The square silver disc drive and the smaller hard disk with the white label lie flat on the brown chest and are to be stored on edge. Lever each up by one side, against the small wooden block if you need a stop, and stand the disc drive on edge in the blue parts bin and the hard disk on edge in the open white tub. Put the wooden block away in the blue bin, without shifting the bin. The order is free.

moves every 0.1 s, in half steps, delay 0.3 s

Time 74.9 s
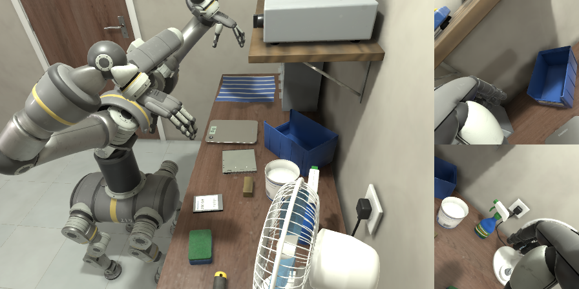C538 R468598388500600500599500485081t513490603i518589604m503590605r489590602l476588586e381596374 L505594514500600500401500515081t513510603i518411604m503411605r489410602l476412586e484588588

hold
R496492501e504502494 L496492501e505502496
R492476501499500498500e507500484 L492474501499500498500e510498487
R489458500499500496500e506484483 L487454501500500496500e506488483
R487444501499500496500e500462489 L487442501e498478479
R492440501e495444498 L494440502499500498500e496476478
R501452502e490440502 L503452501e492478484
R506462500e487438505 L506462498e485476489
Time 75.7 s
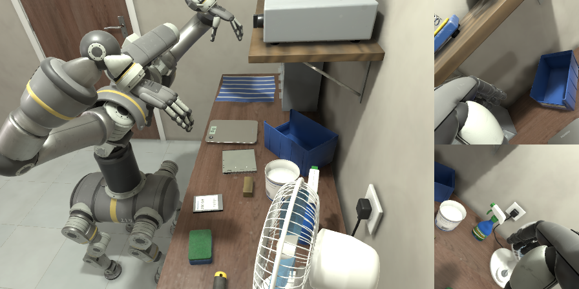C538 R466591388502600499599498485081t513490603i518589604m503590605r489590602l476588586e382595372 L502587514502600500401502515081t513510603i518411604m503411605r489410602l476412586e485586586

R508464499501500502500e488436507 L506466498501500502500e482474492
R508470499e491440505 L508474499501500502500e482480492
R513490499501500504500e494454502 L514492499501500504500e486490497
R512504498 L514506499
R507506497
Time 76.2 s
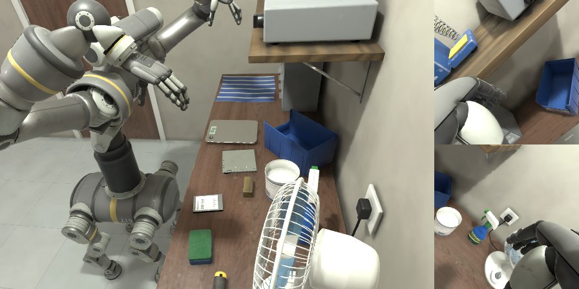C538 R466578388501600499599499485081t513490603i518589604m503590605r489590602l476588586e379578373 L503574514502600499401502515081t513510603i518411604m503411605r489410602l476412586e482579582

hold
hold
L494494500
hold
Li501500500r500507501l500501501
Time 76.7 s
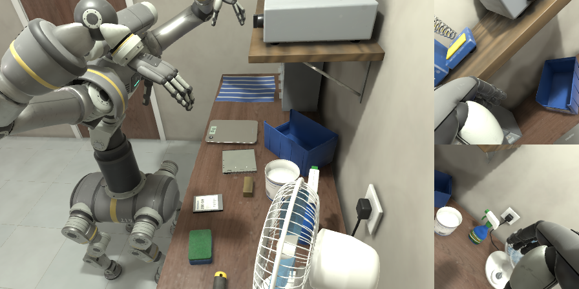C538 R469578388499600500599501485081t513490603i518589604m503590605r489590602l476588586e379572373 L505575514500600500401500515081t513510603i518411604m503411605r489410602l476412586e480579581

Lm501500500r500532497l501517506
Li502500500m502500500r501553476l505544499
Lr502547460l506553476
Lr501524458l504536460
hold
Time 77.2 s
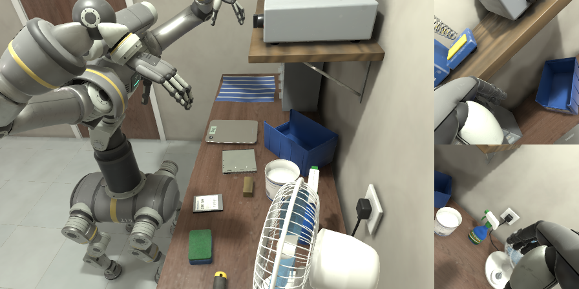C538 R468578388500600500599500485081t513490603i518589604m503590605r489590602l476588586e379572373 L505575513500600500401500515081t513510603i519411604m504411605r489430602l477422590e480578581

Lr500500493l500500485
Lr501500498l501500498
L499514487498500501500t500497501i500506501m500503500r501500498l500500498e498498501
L503540464496500501500t500493501i500510501m500507500e493490505
L506562444496500501500t500490501i500512501m500510500e492482501
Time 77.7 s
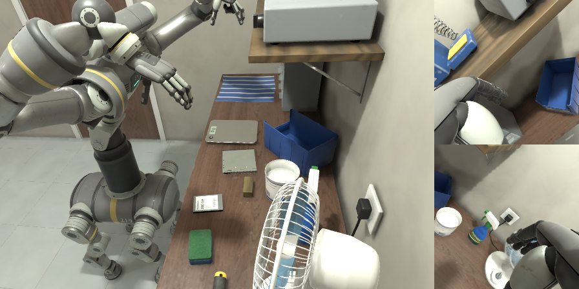C538 R468578388500600500599500485081t513490603i518589604m503590605r489590602l476588586e379572373 L505575514500600500401500515081t513511603i520411604m505411605r491466558l482467552e480578581

L507576435494500500500t500489500i500511500m500511500e502492489
L507580431494500500500t500489500i500504500m500511500e518512474
L507582431492500501500t500495500i500504500m500505500e529528463
L507582429492500501500t500495500i500503500m500505500e531532458
L507582429494500500500t500494500i500502500m500502500l501500499e529534454
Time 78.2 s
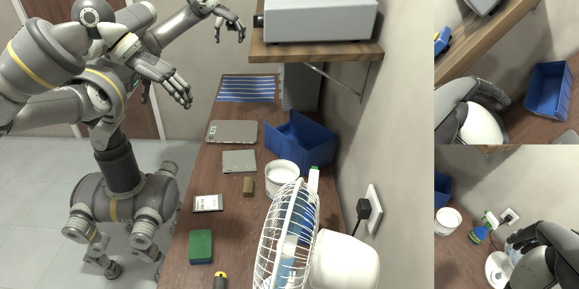C538 R468578388500600500599500485081t513490603i518589604m503590605r489590602l476588586e378572373 L506589501500600496401500515063t513499604i520426606m505422605r492466555l482467551e480576581

L507580429494500500500t501482499i500507500m500508499r500500498l501500498e528534451
L507580429494500500500t500499500i500501500m500502500r499500500l500500499e525538449
L507582431492500501500e525542448
L507582431492500501500r500500501l500500501e522542446
L507582431494500500500e521554443
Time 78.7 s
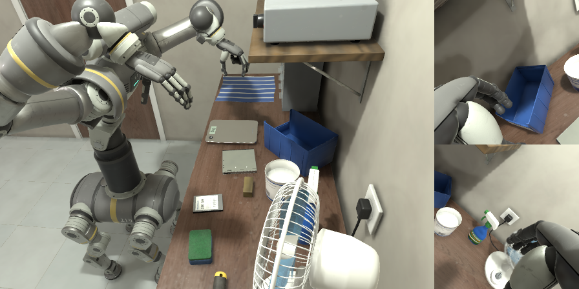C538 R468578388500600500599500485081t513490603i518589604m503590605r489590602l476588586e378572373 L508611482499600490401500515042t513485604i520431606m505431605r492466555l482467549e487584569

L507580429494500500500e516558440
L507580429494500500500e511554440
L507582431494500500500e507550441
L509582430492498501500e504550443
L507582429492500501500e501550442
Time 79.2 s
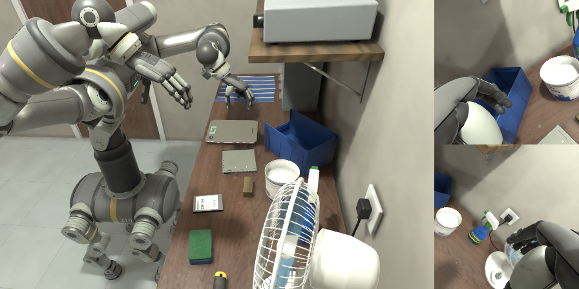C538 R468578388500600500599500485081t513490603i518589604m503590605r489590602l476588586e378572373 L510633462498599484401500515050t513492604i520429605m505430605r492466555l482467550e493598554

L507580429494500500500e497550441
L507580429493500498500e491550439
L507580431493500498500e486548441
L505582436494500500500e485550444
L506578448494500500500e484546453
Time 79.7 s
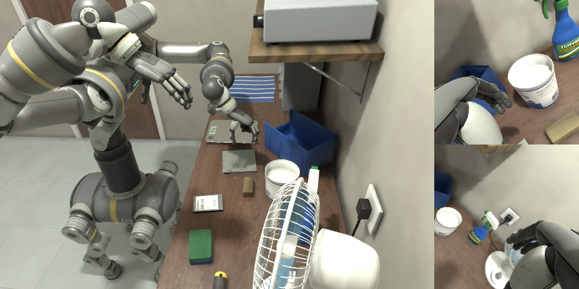C538 R468578388500600500599500485081t513490603i518589604m503590605r489590602l476588586e379572373 L512655443497598479401500515050t513492604i520429605m505430605r492466555l482467550e494611538

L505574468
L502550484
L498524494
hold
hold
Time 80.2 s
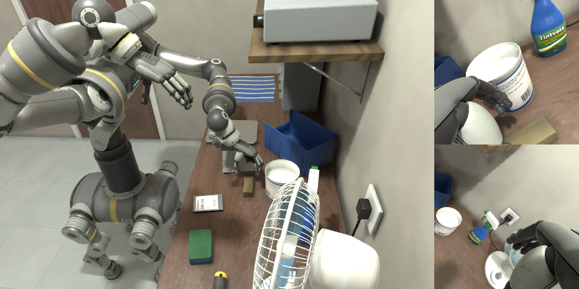C538 R468578388500600500599500485081t513490603i518589604m503590605r489590602l476588586e378572373 L513676430496597475401500515050t513492604i520429605m505430605r492466555l482467550e490623524

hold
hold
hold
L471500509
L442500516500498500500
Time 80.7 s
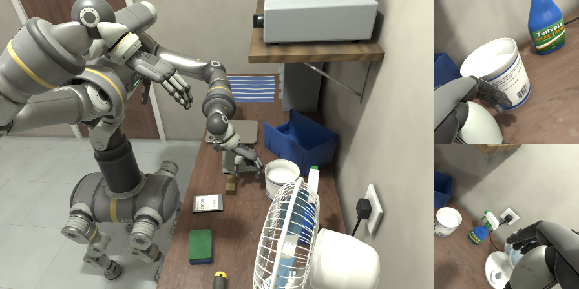C538 R468578388500600500599500485081t513490603i518589604m503590605r489590602l476588586e378572373 L513677429497597474401501515050t513492604i520429605m505430605r492466555l482467550e489625523

L429500517e502504512
L437500514e501500508
L463500510
hold
hold
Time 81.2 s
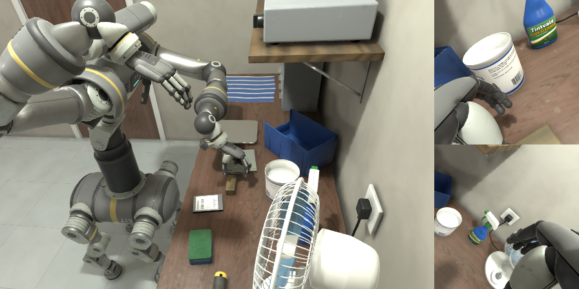C538 R468578388500600500599500485081t513490603i518589604m503590605r489590602l476588586e378572373 L502677432497597474401501514050t513492604i520429605m505430605r492466555l482467550e489627526

L499502498
L499504498
L500522500
L500542500
L498548501
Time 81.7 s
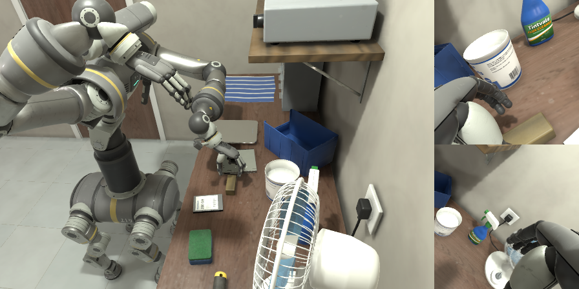C538 R468578388500600500599500485081t513490603i518589604m503590605r489590602l476588586e378572373 L498677433497597474401501514050t513492604i520429605m505430605r492466555l482467550e489627526

L500540500e496518500
L500524500e497508499
Le500502500
hold
hold
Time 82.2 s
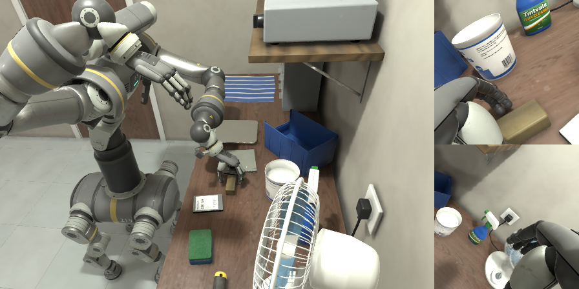C538 R468578388500600500599500485081t513490603i518589604m503590605r489590602l476588586e378572373 L498687433497597474401501514050t513492604i520429605m505430605r492466555l482467550e488632526

Lt500498500i500501500m500502500
Lt500494500i500505500m500505500
Lt500491500i500508500m500509500
Lt500489500i500511500m500510500
Lt500497500i500502500m500502500
Lt501485497i499507499m500507498r500500498l500500498
Lt502472490i499513496m500513495
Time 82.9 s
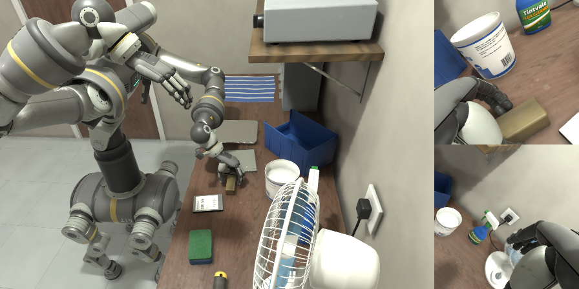C538 R468578388500600500599500485081t513490603i518589604m503590605r489590602l476588586e378572373 L498687433497597474401501514041t513487605i520434606m505434605r492466555l482467550e488632526

Lt504464484i498519494m499519492r500500497l501500498
Lt504467485i498519494m499518493l501500498
Lt504467485i498519494m499519492r500500498
Lt503468486m500518493r500500498l500500498
Lt502472488i499517495m500516494r500500498l500500498
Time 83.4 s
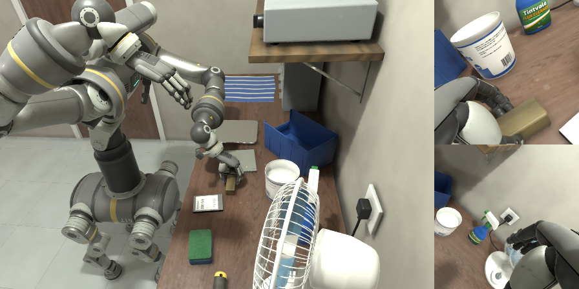C538 R468578388500600500599500485081t513490603i518589604m503590605r489590602l476588586e378572373 L498687433497597474401501514027t513478604i520440605m505440605r492466553l482467548e488632526

Lt502476492i499514497m500513496r500500498
Lt501480494i500511498m499511497r500500498l500500498
Rr500499500 Lr500500498
Ri501500500m501500500r500483501l501493503 Li499511497l500499498
Ri502500500r501456489l503469505 Lt502479493r499499499
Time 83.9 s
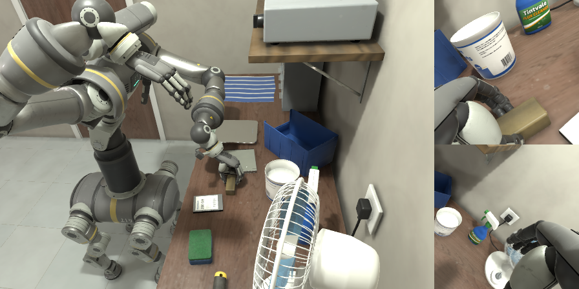C538 R468578388500600500599500485081t513490603i518589604m503590605r489590602l476588586e378572373 L498687433497597474401501514027t513479604i519440605m506440605r492467550l482467546e488632526

Rm502500500r502447464l506449489
Rr502463455l505454465
Rr501486465l504476460
Rl501496474 Lr500499499l500499500
Rr500500496
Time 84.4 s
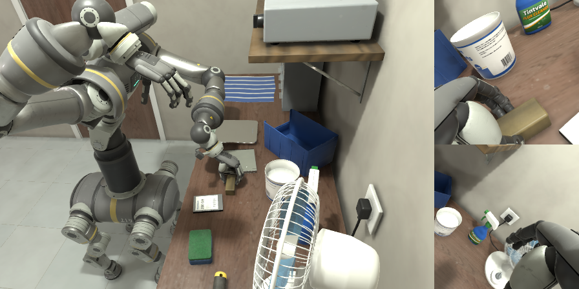C538 R468578388500600500599500485081t513490603i519589604m504590605r490547591l478557590e378572373 L498687433497597474401501514027t513480604i519440605m505441605r492466548l482466543e488632526

hold
R503502503502500499500r500501499l500500499 Lt502481495i499509498m500510497r500499499
R508510510511500500500 Lt502482495m500509497
R514518520521502498500 Lt501483495
R520528531532504498500 Li500508498
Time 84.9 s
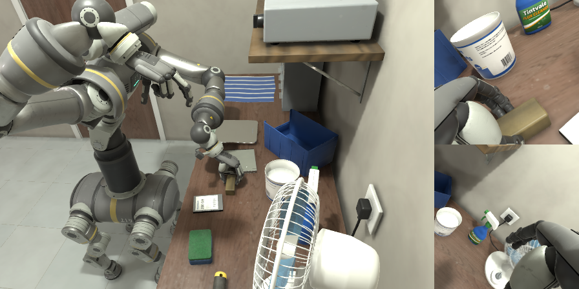C538 R468578388500600500599500485081t513489603i520589604m505590605r491533556l482533551e378572373 L498687433497597474401501514027t513480604i519440605m505441605r491465547l482465543e488632526

R527536541543504500500 Lt501484495m500508497
R531540552555506502500e518528486 Lt501482495i500509498m500509497
R535540562566510504500e518534485 Lt502480494i499510498m499510497
R535538568576516509500e519544482 Lt502477493i499511497m499511496
R534534571587520515500e523550482
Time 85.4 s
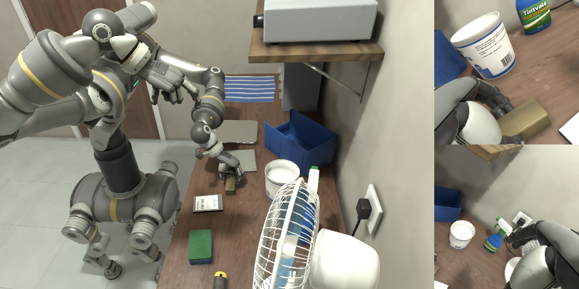C538 R472583395501597523599503483081t513489603i520589604m505590605r491534556l482533550e381577371 L498687433497597474401501514027t513480604i520440605m505441605r492464547l482465543e488632526

R534530571597522524500
R535522564607526534500 Lt502478493
R535518553614530544500
R539514539620534554500 Lt502479494i499510498m500510497
R544518519626534565500
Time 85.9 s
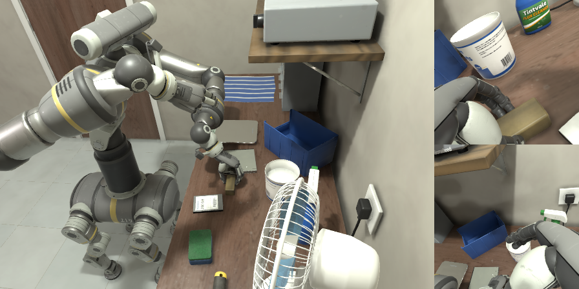C538 R482592415500556583593530480081t513489603i520589604m505590605r491534556l482533550e387588366 L498687433497597474401501514027t513480604i520441605m505441605r492464547l482465543e488632526

R549530498630534574500
R550548481633532584500
R550572470634530592500 Lt502482495i499509498m499509497
R546598463636528597500 Lt502483495i499508498
R535624463635528600500
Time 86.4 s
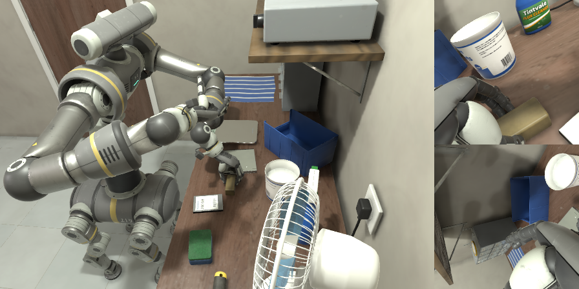C538 R494594424528455585559578521081t513489603i520589604m505590605r491534556l482533550e391610364 L498687433497597474401501514027t513480604i520440605m506441605r492464547l482465543e488632526

R519640467633526599500 Lm500508497
R504646473627528596500 Lm500509497
R488638475619532591500 Lt501481495i499509498m500510497
R471622475607534587500 Li499510498
R456602474596536581500e462502508
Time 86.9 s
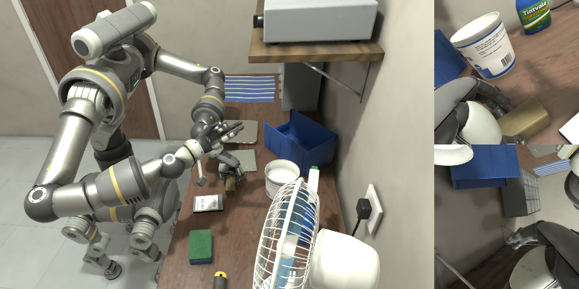C538 R506622412591460496518530594081t513489603i520589604m505590605r491534556l482533550e387632369 L498687433497597474401501514027t513480604i520440605m505441605r492464547l482465543e488632526

R446584478583538575500e465490503
R442570484574540568500e470484501
R440558493563538563500 Lt502482495i499508498m499509497
R438550500554534556500 Lt502483495m499508497
R440542506547530550500e478486500 Li499507498
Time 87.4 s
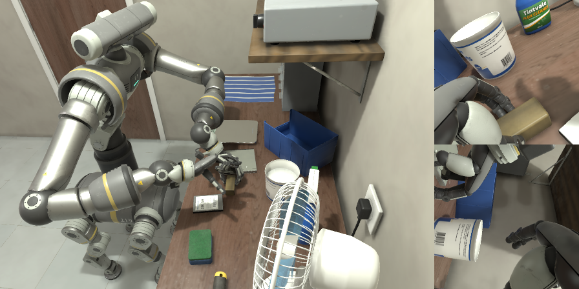C538 R497656404578555471553465577081t513489603i520589604m505590605r491534556l482533550e377638373 L498687433497597474401501514027t513480604i520441605m506441605r492464547l482465543e488632526

R445532506539528545500e484482498
R450524509532524537500e487482499 Lt501481495i499509498m500509497
R459518510524520529500 Lt501479494i499510498m500510497
R469512508518514523500 Lt501478493i499511497m500511496
R481508505511508517500
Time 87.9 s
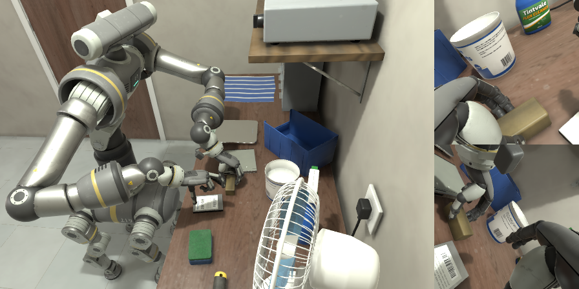C538 R479670405532594492589473537081t513489603i520589604m505590605r491534556l482533550e371634373 L498687433497597474401501514027t514480604i520440605m505441605r492464547l482465543e488632526

R490504502505504509500 Lt502479494i499510498m500510497
Lt502480494
hold
Lt501481495i499509498
Lt501482495m499509497
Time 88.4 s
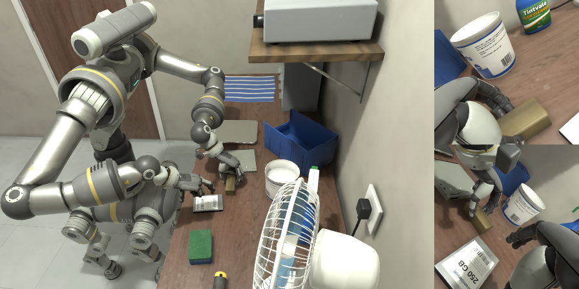C538 R471674407513599503596486523081t513489603i520589604m505590605r491534556l482533550e369632373 L498687433497597474401501514027t513480604i520441605m506441605r492464547l482465543e488632526

Rt500503501i500494501m500497500 L500488500500502500500t501483495i499508498m499508497
Rt500505501i500492501m500495500 L501466497500508500500t501484495i499507498
Rm500495500 L503456492500516500500t501484496
Rt500504501i500496500m500495500 L504468488500528500500t502482495i499508498
Rt500505500m500495500 L507484484500534500500t502478493i499510497m500511496e509478512
Rt500504501m500499500 L508492482500536500500t502477492i499511497e507480508
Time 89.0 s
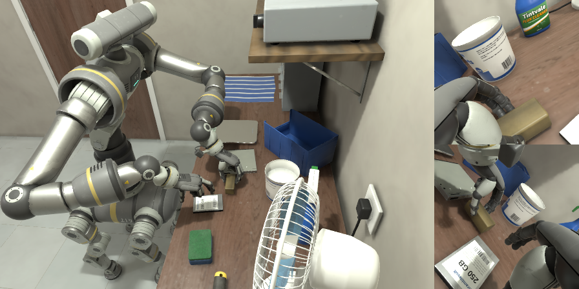C538 R471674407513599503596486523081t513492604i520584605m505587605r491534556l482533550e369633373 L499684433497597474401501516027t513480604i520440605m505441605r492464547l482465543e488630526

Rt500515501i500493501m500494500r500500498l501500499 L505494481500538500500t502476492e507484506
Rt500501500i501500500m500498500r500499500l501500500 L504496483500538500500m499512496e504486505
Rt500506500i500497500m500496500r500500499 L505498485501536502500i499511497e503486501
Rt500494499i500504499m500501500r500500501 L506498483500536500500t502477492m499511496e501486497
R500500500t500496499i500502500 L505500481500538500500t502478493i499510498e502488493
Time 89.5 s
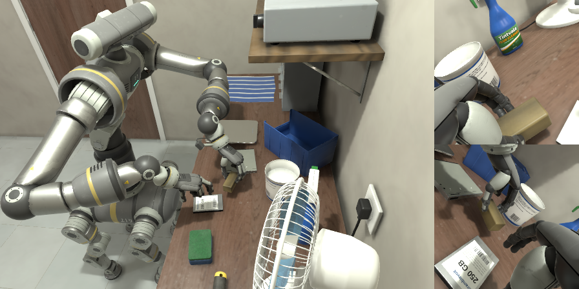C538 R471674407514599503596486523067t513500605i520578606m505581605r491534555l482533550e369633373 L500679428489597477411501545027t513480604i520441605m506441605r492464547l482465543e490625528

L506500483500538500500t502479494m499510497e501488491
Ri500501500 L506500483500536500500t502480494e499488487
L506500483500536500500t501481495i499509498m500509497e498492484
L505500481500536500500t501483495i499508498e495500481
L506500483500536500500t501484495m500508497e492512479
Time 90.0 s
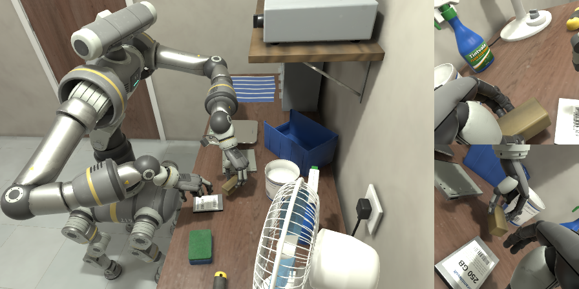C538 R471674407513599503596486523067t513500605i520579605m505580605r491534556l482533550e369633373 L501679424482597483432500573027t513480604i520440605m505441605r492464547l482465543e491621527

L504500481500538500500t501485496e487528477
L504502483500538500500t501482495i499509498m499509497e485534472
L505504481500538500500t502477493i499511497m499511496
L506504483499536498500t502476492
L504506483499536498500
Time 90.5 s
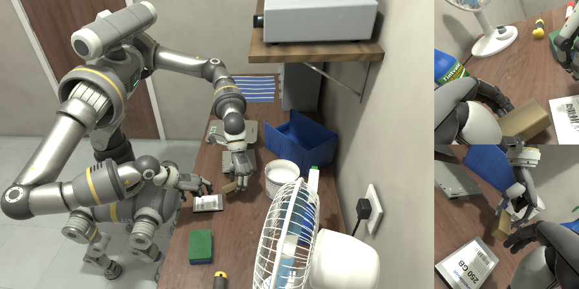C538 R471674407513599503596486523068t513499604i520580605m505580605r491534556l482533550e369633373 L502679419477597490460500592027t513480604i520440605m506441605r492464547l482465543e489623521

L505514485500532500500e475506447
R500502504501504497500 L502516489500524500500
R499504515503514490500 L500510494
R499506524502520484500 Lt501478493
R499508526502522482500e477560539
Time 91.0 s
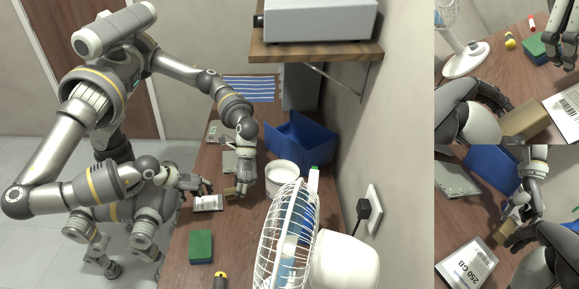C538 R471674407513599503596486523068t513499604i520580605m505580605r491534556l482533550e369633373 L504681415474597498491500600027t513480604i520440605m505441605r492464547l482465543e483628509

R500516522501520485500e477560541 Lt501480494i499510498m500510497
R500528517500514489500 Lt501481494i499509498
R501532513502508493500 L503500501m500509497
R500520504500504496500 Lt501482495i499509498
hold
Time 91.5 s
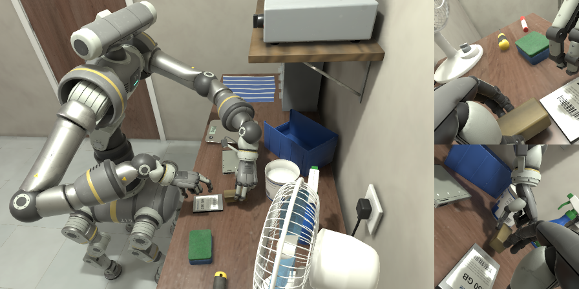C538 R471676412526597502596474507068t513499604i520580605m505580605r491534556l482533550e364645381 L503682414474597499496500600027t513480604i520440605m505441605r492464547l482465543e481629507

hold
hold
Ri498490500m498489500
Ri498484501m498488501
Ri500488501m497489501 Lt502480494m499510497
Ri501490501m499490501
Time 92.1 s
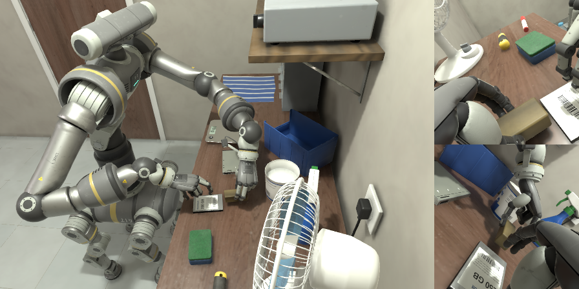C538 R471680414530596501595470503068t513499604i520580605m505580605r491534556l482533550e362651386 L504682414475597499496500600027t513480604i520440605m506441605r492464547l482465543e482629507

Ri500490500m500490500
Ri499489500m500489500
Ri499489499m500489499
Ri499489498m500489498
Ri499488497m501488497
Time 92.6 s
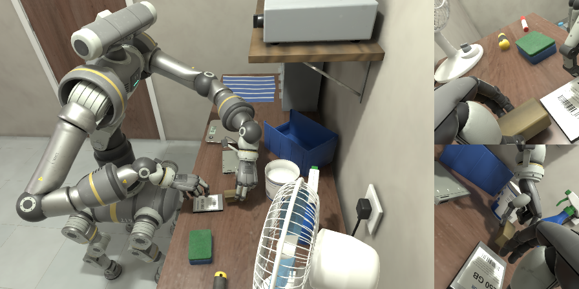C538 R471680413529596501596471503051t513499604i519562607m503563606r491534556l482533550e362651386 L504682414475597499496500600027t513480604i520440605m505441605r492464547l482465543e482629507

Ri499490497m501489497
hold
hold
R501518502i500499500 L500514500500502500500
R503536501 L498526501
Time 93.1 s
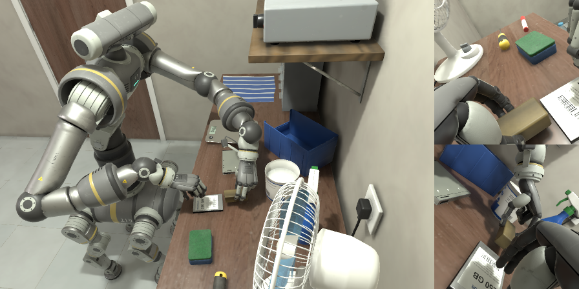C538 R471680413529596501596471503033t513499604i517544604m503546604r491534556l482533550e362651386 L504682414475597499496500600027t513480604i520440605m505441605r492464547l482465543e482629507

R503540501 L496530500
R501530502 L494522500
R498516501 L494510500
hold
hold
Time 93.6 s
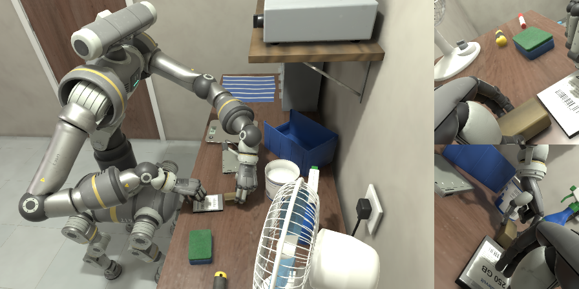C538 R472686414529596501596471503030t513499604i517542603m504542603r491534556l482533550e362653388 L503686414475597499497500600027t513480604i520440605m505441605r492464547l482465543e480631506

L500504500
hold
R502504499
R502506499 Lt501479494i499510498m500511496
hold
R500506500500502500500
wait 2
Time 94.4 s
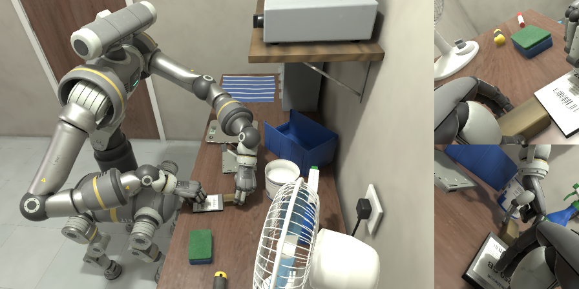C538 R472688414529596501596471503030t513499604i517542603m504542603r491534556l482533550e362654389 L503687414475597499497501600027t513480604i520440605m505441605r492464547l482465543e480632506

R508502499
R514498499
R519498499
R520498501 Lt501480494i499509498m500509497
R517498500
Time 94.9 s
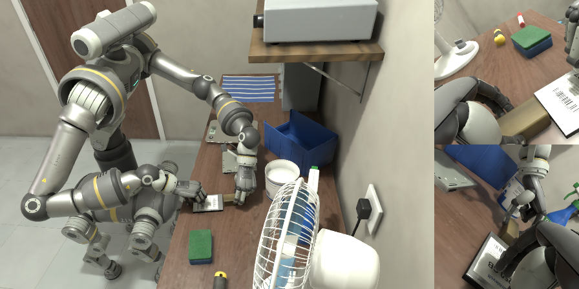C538 R472688414529596501596471502031t513498604i517542603m504542603r491534556l482533550e362655389 L503687414475597499497501600027t513480604i520441605m505441605r492464547l482465543e480632506

R513500499
R508500499
hold
hold
R503498501
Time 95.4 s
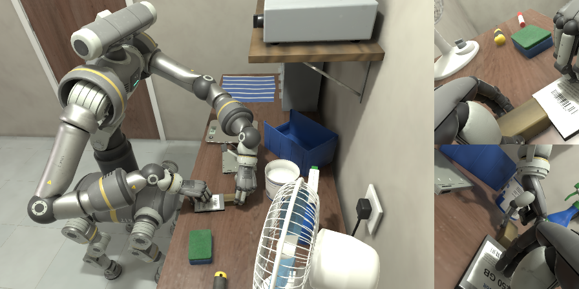C538 R476688414529596501596471502034t513495604i517542603m504542603r491534556l482533550e366657388 L503687414475597499497500600027t512480604i519441605m506441605r492464547l482465543e480632506

R503496501500500500500
R504494500
R504490500501500502500
R504484500500500504500
R506478500500498506500
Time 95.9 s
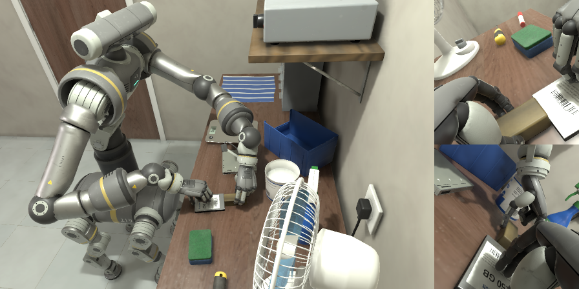C538 R476687414528596501596472502034t513495604i517542603m504542603r491534556l482533550e367657388 L503687414475597499497500600027t512480604i519441605m506441605r492464547l482465543e480632506

R508476499500498506500
R510472498499500509500 Lt503479494m499510497
R513470499500500511500
R515468501500500511500
R520468501500500511500
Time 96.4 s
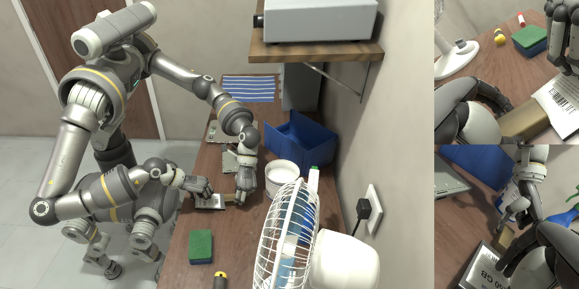C538 R477683414523597501597477503033t513496604i517542603m504542603r491534556l482533550e371654384 L503687414475597499497500600027t512480604i519441605m506441605r492464547l482465543e480632506

R524468501501500513500
R528470500499500513500
R530474499499500513500
R532476500501500513500
R532480500501500513500
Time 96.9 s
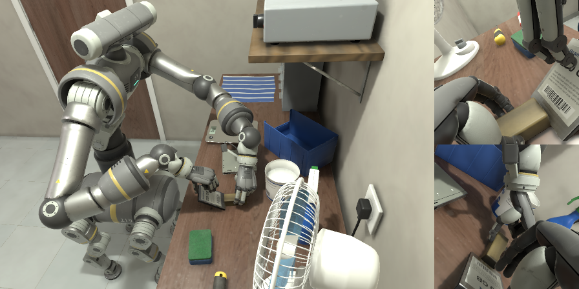C538 R482674414512599501599488503032t513497604i517542603m504542603r491534556l482533550e383650378 L503687414475597499497500600027t512480604i519441605m505441605r492464547l482465543e480632506

R532484500500500511500
R532488500500500511500
R532490500500500511500
R535492502500500511500
R535496502499500509500
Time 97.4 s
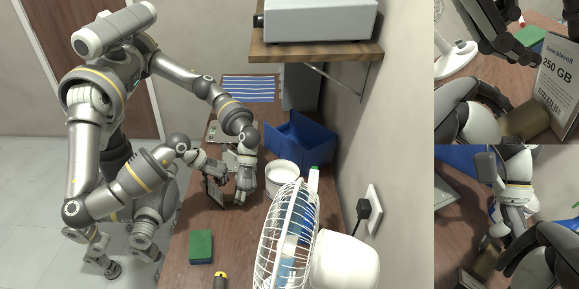C538 R490669414501600500600499503032t513498604i517542603m504542603r491534556l482533550e399649376 L503687414475597499497501600027t512480604i519441605m505441605r492464547l482465543e480632506

R532500500499500509500
R528500500500500506500
R522502500500500504500
R515502501
R509502501501500502500
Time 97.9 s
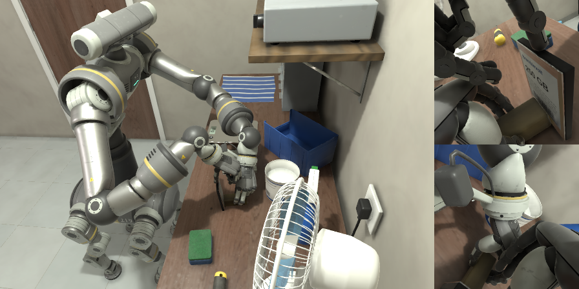C538 R498667414491600500600509502031t513498604i517542603m504542603r491534556l482533550e413651379 L503687414475597499497501600027t512480604i519441605m505441605r492464547l482465543e480632506

R504500500
R502496499
R500490500499500498500
R500486500499500492500
R500486500501500487500
